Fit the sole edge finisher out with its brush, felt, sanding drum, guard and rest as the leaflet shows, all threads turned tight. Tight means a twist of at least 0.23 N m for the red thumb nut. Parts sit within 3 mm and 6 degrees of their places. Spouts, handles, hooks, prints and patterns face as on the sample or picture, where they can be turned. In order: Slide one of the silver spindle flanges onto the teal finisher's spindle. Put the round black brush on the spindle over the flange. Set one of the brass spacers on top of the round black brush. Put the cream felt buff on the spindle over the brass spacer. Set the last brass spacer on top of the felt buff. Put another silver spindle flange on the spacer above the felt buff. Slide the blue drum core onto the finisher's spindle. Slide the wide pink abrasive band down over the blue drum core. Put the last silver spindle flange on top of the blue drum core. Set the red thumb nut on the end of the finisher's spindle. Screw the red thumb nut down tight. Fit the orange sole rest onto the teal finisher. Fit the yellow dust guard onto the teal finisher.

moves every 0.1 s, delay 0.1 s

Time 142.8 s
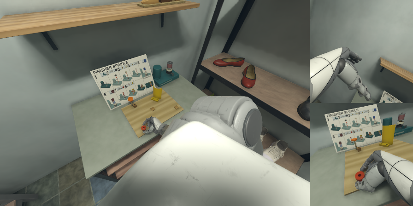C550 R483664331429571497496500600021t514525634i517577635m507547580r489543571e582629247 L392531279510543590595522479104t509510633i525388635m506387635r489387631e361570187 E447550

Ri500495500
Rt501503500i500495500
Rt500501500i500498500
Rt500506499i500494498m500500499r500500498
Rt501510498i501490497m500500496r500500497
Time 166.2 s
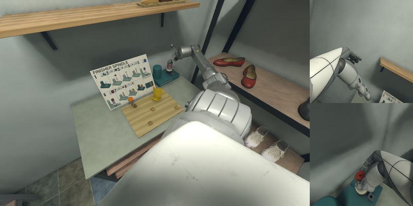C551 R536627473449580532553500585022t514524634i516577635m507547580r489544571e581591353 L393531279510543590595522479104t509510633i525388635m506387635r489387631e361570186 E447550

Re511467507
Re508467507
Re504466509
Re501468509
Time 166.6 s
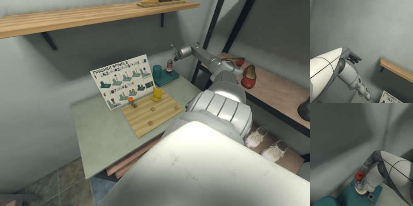C550 R536627473449580532553500585022t514524634i516577635m507547580r489544571e585576356 L393531279510543590595522479104t509510633i525388635m506387635r489387631e360570186 E447550

Re499478506
R501498498
hold
hold
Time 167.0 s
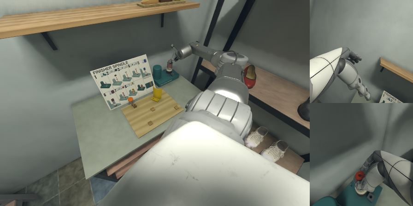C550 R537627473449580532553500585022t514524634i516577635m507547580r489544571e585570358 L393531279510543590595522479104t509510633i525388635m506387635r489387631e361571186 E447550

R500498498500498499500
R500497499500495498500
R499497499499493497500
R499498499498493497500
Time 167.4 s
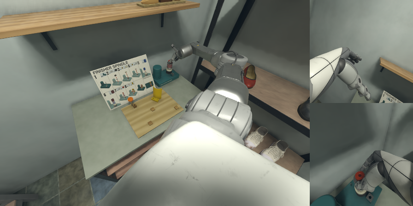C550 R537627473450582528547500588022t514524634i516577635m507547580r489544571e585571358 L393531279510543590595522479104t509510633i525388635m506387635r489387631e361570186 E447550

R500498499499494497500
R500498499499495498500
R500498498
hold
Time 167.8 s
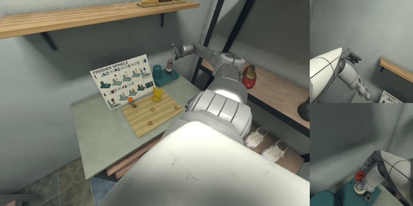C551 R536627473450584522541500591022t514524634i516577635m507547580r489544571e584572358 L393531279510543590595522479104t509510633i525388635m506387635r489387631e361570186 E447550

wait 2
Rt501504500i500498500
Rt501505500i500496500
R501499499t501505500
Rt500501500i500496500
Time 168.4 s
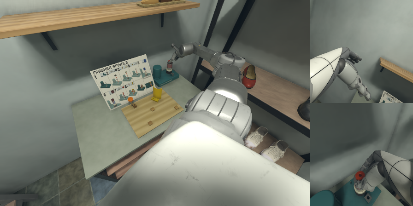C551 R536627473450584522541500591018t515527634i516575635m507547580r489544571e584572358 L393531279510543590595522479104t509510633i525388635m506387635r489387631e361570186 E447550

Rt501507498i501495499m500500499
Rt502521494i503482495m500500497r500500497
R500499498t503533488i504471489m500500496
Rt504535487i505469488r500500497
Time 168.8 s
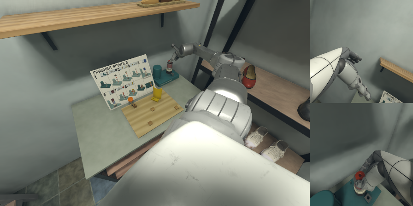C550 R536627473450584522541500591014t515529634i517573635m507547578r489544569e584572358 L393531279510543590595522479104t509510633i525388635m506387635r489387631e361570186 E447550

Rt504534487i505468487m500500497r500500497
Rt504534487m500500497r500500497
Rt503532487i493482491m500500497r500500497
Rt502527489i500477489m500500497r500501497
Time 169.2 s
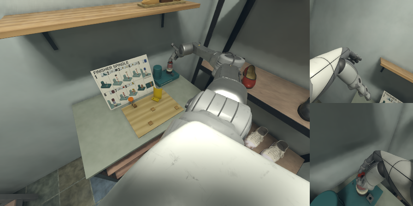C550 R536625474449583523541500591000t517541631i519564634m507547574r489544566e584572359 L393531279510543590595522479104t509510633i525388635m506387635r489387631e362570187 E447550

Rt501521491m500500497r500501497
Rt501520491m500500497r500501497
Rt501520491m500500497r500501497
R508505499500504498500t501520491m500501497
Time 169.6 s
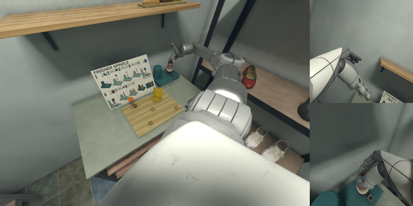C550 R535625473449583523541500591000t518542631i523562633m507547570r489545562e584572359 L393531279510543590595522479104t509510633i525388635m506387635r489387631e361570187 E447550

R508506498500510498500t501520491r500501499
R508506498500515498500t501520491r500501499
R508506499500517498500t501519491
R509505499499517498500t501519491
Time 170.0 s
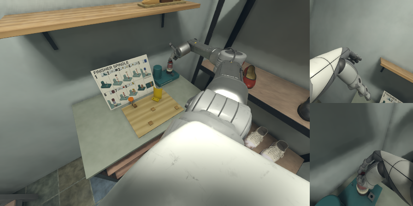C550 R535625474454583532557500582000t518543630i523562633m507548568r489546560e584567361 L393531279510543590595522479104t509510633i525388635m506387635r489387631e362570187 E447550

R509505499499517498500t501519491
R509505499500517498500t501519491
R509505499500517498500t501519492
R509505499500517498500t501519492
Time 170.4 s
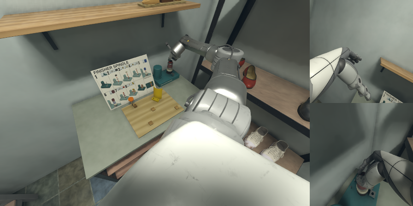C550 R535625474463583542575500566000t518542630i523561633m507548568r489546560e580566363 L393531279510543590595522479104t509510633i525388635m506387635r489387631e362570187 E447550

R509505499500518498500t501520491i498481490
R509505499500514498500t501520491
R510505498500507498500t501520491
Rt501519491
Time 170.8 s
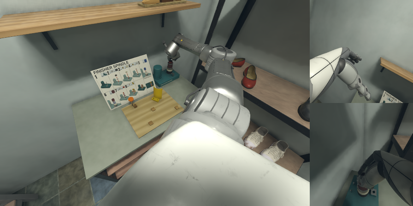C551 R536625475471583548585500552000t518543630i520558632m507548568r489546560e576568364 L393531279510543590595522479104t509510633i525388635m506387635r489387631e362570186 E447550

Rt501519491
Rt501519492
R502498498500500500500t501519492
Rt501519492
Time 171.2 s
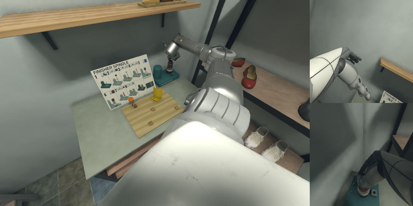C551 R535625475471582549585500552000t518545630i519557631m507548568r489546560e575568365 L393531279510543590595522479104t509510633i525388635m506387635r489387631e362570186 E447550

Rt502522490i503481490
Rt502523490
Rt502523490i503482492
R500498498500500500500t502523489
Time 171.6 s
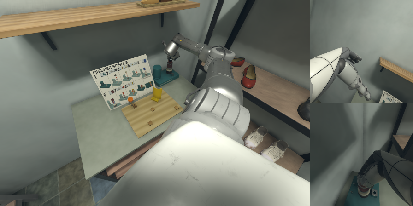C551 R535625476471582549585500552000t518545631i519555631m507548568r489546560e575568365 L393531279510543590595522479104t509510633i525388635m506387635r489387631e361570186 E447550

Ri504481491
Ri504480489
hold
Rt505521488i505481489
hold
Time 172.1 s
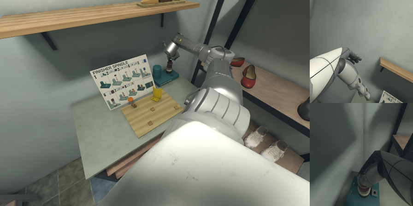C551 R534625476471582549585500552000t518546631i518556632m507548568r489546560e574568365 L393531279510543590595522479104t509510633i525388635m506387635r489387631e361570186 E447550

Rt504520488i504482489
hold
Rt504519489i504483491
Rt504517489i504484491
Rt501505495i502496497m500500502r500499503
Rt497484502i499516504m499499508r500497507
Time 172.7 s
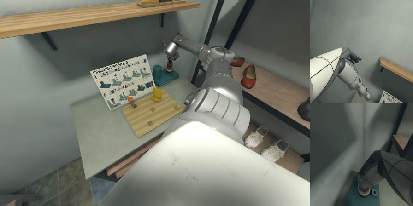C551 R534625476471582549585500552000t518545629i519556630m507548568r489546561e574568365 L393531279510543590595522479104t509510633i525388635m506387635r489387631e361570186 E447550

R500498499t495472504i498529507m500499507r500497508
Rt495472504i497528506r500498507
R500498498t497484502m500500502r500500505
Rt499496501i499504500m500500505
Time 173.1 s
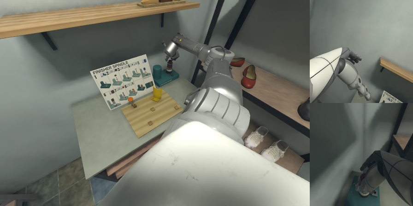C551 R534625476470582549585500552032t513518633i516585637m507547576r489543570e574568365 L393531279510543590595522479104t509510633i525388635m506387635r489387631e361570186 E447550

Rt500501501i500499500
Rt500502500i500497499
Rt500503500i500497499
Ri500497499
hold
Rt500502501
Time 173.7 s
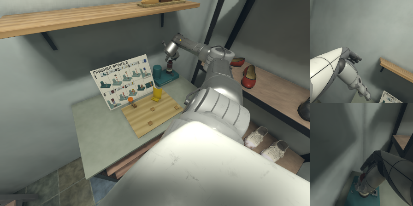C551 R534625476471582549585500552027t514520633i516581636m507547580r489543571e574568365 L393531279510543590595522479104t509510633i525388635m506387635r489387631e361570186 E447550

Ri500499500
Ri500499500
R501498498499501499500
R501498498499501498500i500499500
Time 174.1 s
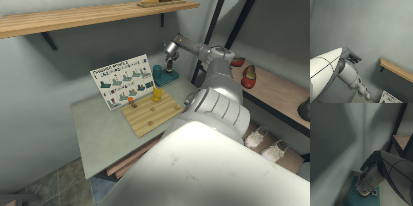C551 R534625476471583548586500552025t514522634i516580636m507547580r489543571e573568365 L393531279510543590595522479104t509510633i525388635m506387635r489387631e361570186 E447550

Rt500501500i500498500
hold
hold
R502499497
R509505493499498500500
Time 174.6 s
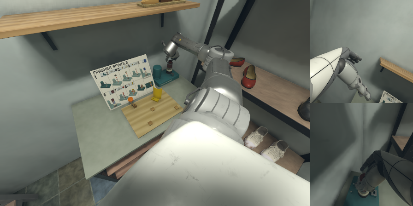C551 R534625476472583548586499551024t514523634i516579636m507547580r489543571e573568365 L393531279510543590595522479104t509510633i525388635m506387635r489387631e361570186 E447550

R515511488499496500500
R513510487499496500500
R508505490499496500500
R504502495t500501500
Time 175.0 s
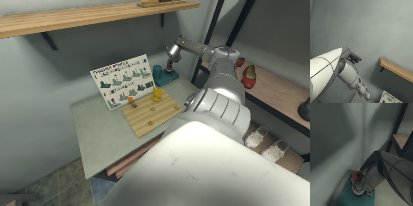C550 R539628472470584545583500555024t514522634i516579636m507547580r489543571e579566363 L393531279510543590595522479104t509510633i525388635m506387635r489387631e360570186 E447550

hold
hold
Rt500502500
R500500499
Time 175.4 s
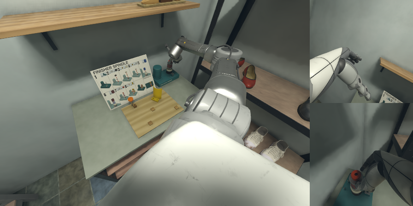C550 R539629471469584544582500557025t514522634i516579636m507547580r489543571e580566362 L393531279510543590595522479104t509510633i525388635m506387635r489387631e361570186 E447550

R498498501501497500500
R496497503501495500500t501503499
R495495504500495500500
R494495503500496500500
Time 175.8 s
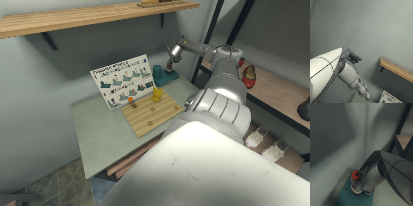C550 R538628472467584543579500561023t514523634i516579636m507547580r489543571e579566363 L393531279510543590595522479104t509510633i525388635m506387635r489387631e361570186 E447550

R497496501501497500500
Rt500499501
hold
hold
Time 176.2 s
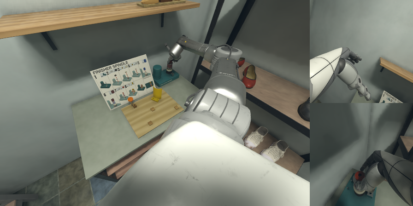C551 R537628473466584542577500564022t514524634i516579636m507547580r489543571e579566362 L393531279510543590595522479104t509510633i525388635m506387635r489387631e361570186 E447550

R499497498t500502500i500497500
Rt501505500i500494500
Rt501506500
Rt501505500i500494500
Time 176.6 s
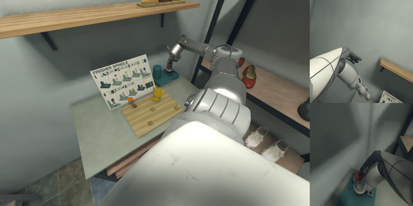C551 R536627473466584542577500564018t515526634i516575636m507547580r489543571e579565362 L393531279510543590595522479104t509510633i525388635m506387635r489387631e361570186 E447550

Rt500506499i500493499
Rt502519494i503480494m500500497r500500498
Rt503531489i505469488r500500497
Rt504535486i506466485m500500496r500500497
R500497498500501500500t504536486i506465485m500500497r500500497
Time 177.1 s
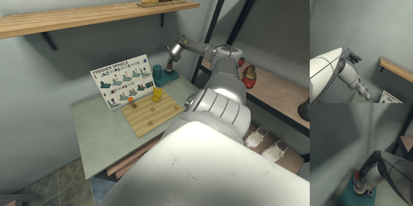C551 R536627473466584542577500563014t515529634i516572635m507547577r489543568e579566362 L393531279510543590595522479104t509510633i525388635m506387635r489387631e361570186 E447550

R500497498500506500500t504535486m500500497r500500497
R499497497500511500500t503535486m500500497r500500497
R499497497500513500500t504535486m500500497r500500497
R499497498500513500500t503535486m500500497r500501497
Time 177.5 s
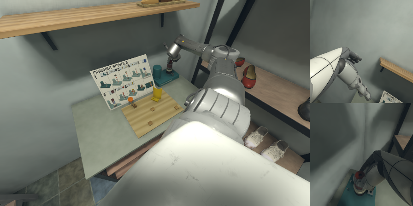C551 R536627472472584546585500552013t515530634i517572635m507547573r489544565e576567364 L393531279510543590595522479104t509510633i525388635m506387635r489387631e361570186 E447550

R499497498500508500500t503535486m500500497r500501497
R500497498501503500500t503535486m500500497r500501497
Rt503534486m500500497r500501498
Rt503534486m500501498
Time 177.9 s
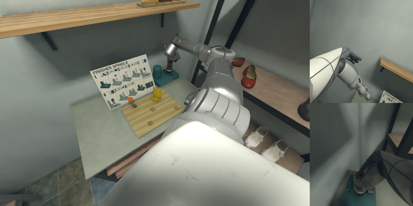C551 R536627473475584549589500546013t515530634i517572635m507547569r489545561e574568365 L393531279510543590595522479104t509510633i525388635m506387635r489387631e361570186 E447550

Rt503534486m500501498r500502499
Rt503534486
Rt503534486
R501496498t503534487
Rt503534487
R501497498500501500500t503534486
Rt503535486
Rt503535486
R500497498500503500500t503535486
